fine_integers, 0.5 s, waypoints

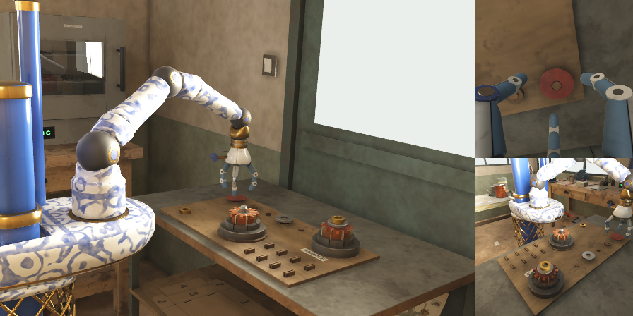R 628 122 59, -1 -1 -100, 73 69 -1, 95, tips 0 -55 147, 48 28 147, -48 28 147. Base. Camera -487 -1284 583, 60 76 -23, 79 -61 5
62807,12199,5910,-12407,-28809,126,9455,0,-5544,14661,4794,2751,14682,-4767,2765,14661,0,0,0

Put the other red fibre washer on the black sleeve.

63160,12642,4881,-12419,-28869,-12,9519,0,-5508,14657,4766,2764,14677,-4763,2779,14645,19,0,2
